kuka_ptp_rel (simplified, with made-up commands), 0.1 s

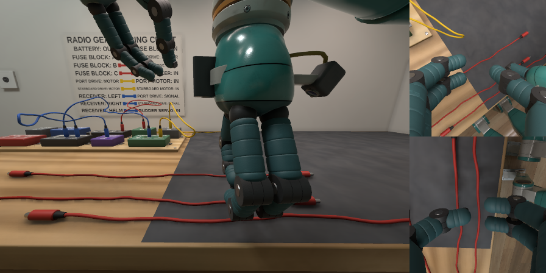R joints 111 46 -72 131 93 -89 -75, 321 -36 33, 1 0 -100, -100 -8 -1, 13, tips 0 -16 129, 12 14 131, -12 15 131. L joints 121 81 -66 135 -81 62 -37, 420 71 191, 33 -47 -82, -59 -78 21, 26, tips 0 22 146, 12 -21 147, -12 -20 146. Torso joints 398. Base. Head 0 13. Camera 191 0 127, 98 0 -22, 0 -100 0

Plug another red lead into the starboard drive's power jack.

R: PTP_REL {A1 -0.93, A2 -0.40, A3 -0.83, A4 -0.03, A5 -1.47, A6 0.37, A7 -0.39}
R: GRIP(13.5)
